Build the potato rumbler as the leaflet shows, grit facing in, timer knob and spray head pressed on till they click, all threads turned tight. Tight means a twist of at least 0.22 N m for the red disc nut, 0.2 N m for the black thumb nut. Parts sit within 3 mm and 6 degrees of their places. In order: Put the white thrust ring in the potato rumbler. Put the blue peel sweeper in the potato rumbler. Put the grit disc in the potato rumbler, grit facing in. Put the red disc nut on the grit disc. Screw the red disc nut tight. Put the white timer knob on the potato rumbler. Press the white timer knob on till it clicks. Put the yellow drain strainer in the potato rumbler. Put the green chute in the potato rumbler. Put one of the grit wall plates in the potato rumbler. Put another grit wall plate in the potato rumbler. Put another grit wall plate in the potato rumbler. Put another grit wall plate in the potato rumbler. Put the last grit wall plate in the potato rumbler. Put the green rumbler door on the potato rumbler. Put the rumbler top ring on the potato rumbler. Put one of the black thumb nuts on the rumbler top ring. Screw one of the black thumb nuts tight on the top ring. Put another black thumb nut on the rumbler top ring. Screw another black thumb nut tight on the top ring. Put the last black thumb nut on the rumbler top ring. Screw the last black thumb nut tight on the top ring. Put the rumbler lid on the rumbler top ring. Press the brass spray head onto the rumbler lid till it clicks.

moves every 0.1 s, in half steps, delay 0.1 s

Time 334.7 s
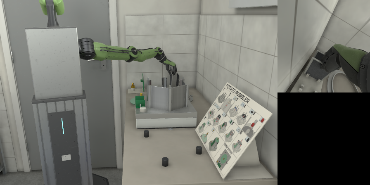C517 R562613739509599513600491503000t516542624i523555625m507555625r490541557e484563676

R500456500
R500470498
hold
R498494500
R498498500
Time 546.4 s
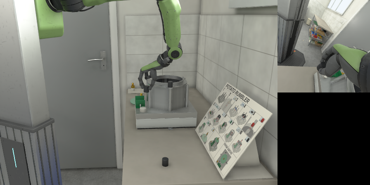C517 R507583542487599505412486545019t515528624i524562625m506562625r490543555e520474505

hold
R500498502
hold
B500500506
B500500520
B500500538
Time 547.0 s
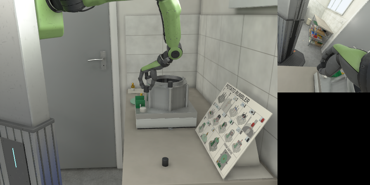C517 R507583542487599505411486544019t515528624i524562625m506562625r490543555e520474506

R498498504 B500500553
R498498506 B500500563
B500500570
B500500572
B500500571
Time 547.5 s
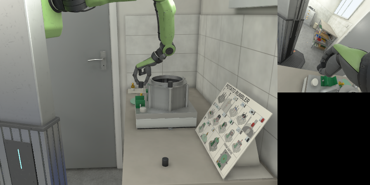C517 R500583564486599503405486527019t515528624i524562625m506562625r490543555e519474531

B500500564
B500500553
B500500538
R500500498t501523493i498488496 B500500522
hold
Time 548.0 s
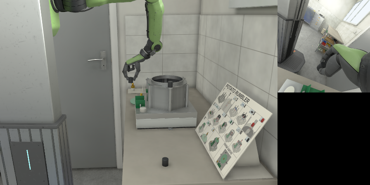C517 R486583588486599499401486505019t515528624i524562625m506562625r490543555e512474559

R502500496
hold
hold
hold
R506498516502512496500
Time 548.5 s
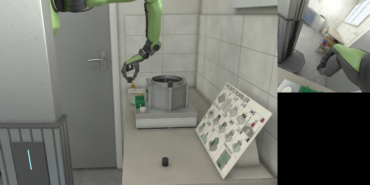C517 R486583587486599500401486505019t515528625i524562625m506562625r490543555e512474559

R514496532504528492500
R523492548506546490500
R529490556506558492500
R533490558508564494500
R533492554508564498500
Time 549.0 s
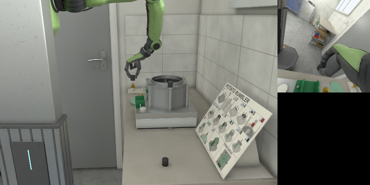C517 R491581598494600506408492539019t515528625i524562625m506562625r490543555e515475548

R531494550508564500500
R531496546508566502500
R533498542506566502500
R535498540506566502500
R536498536506564502500
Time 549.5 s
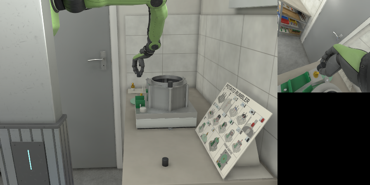C517 R500580611499599514445488583019t515528625i524562625m506562625r490543555e517482536

R536498528506564502500
R536498518506562502500
R532498510506558502500
R526502504504546502500
R520502500504532502500
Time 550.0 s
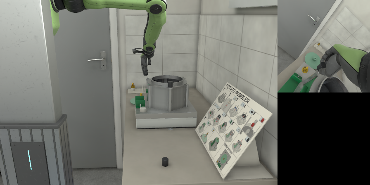C517 R509579616505598517493483598019t515528625i524562625m506562625r490543555e517487530

R510502500502518500500
hold
R500500500
hold
Rt503524492m500490496
hold
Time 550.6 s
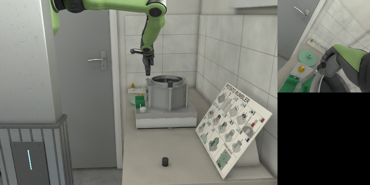C517 R511580616507598518508482598019t515528625i524562625m506562625r490543555e517490529

R500496500498500500500
R500492502492500500500
R498492504490500500500
hold
hold
